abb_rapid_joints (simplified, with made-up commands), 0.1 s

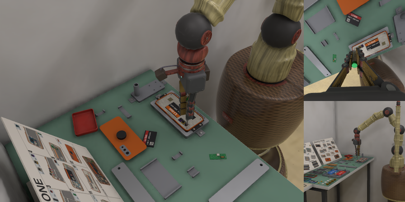R joints -10 -4 28 102 1 55 -152, 491 87 949, -2 0 -100, -31 -95 0, 10. Torso joints 94. Base. Camera 843 512 1567, -33 -61 -72, -86 51 -4
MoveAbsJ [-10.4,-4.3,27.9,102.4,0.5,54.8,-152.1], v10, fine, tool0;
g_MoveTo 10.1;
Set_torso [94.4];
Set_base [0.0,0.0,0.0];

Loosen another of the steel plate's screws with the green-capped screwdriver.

MoveAbsJ [-10.4,-4.2,27.9,102.3,0.6,54.4,-123.4], v20, fine, tool0;
g_MoveTo 0.0;
Set_base [0.1,-0.2,0.0];
